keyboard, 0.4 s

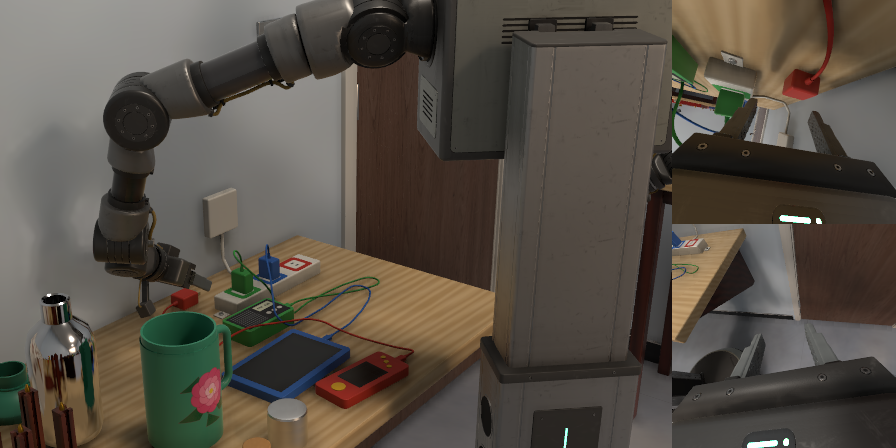R 573 711 1936, -78 57 24, 30 0 95, 56. L -287 754 1629, 36 59 72, -89 0 45, 72. Base. Camera 811, 0 36 93, 100 0 0

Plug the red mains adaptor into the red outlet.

L> a4 f14 w4 e1
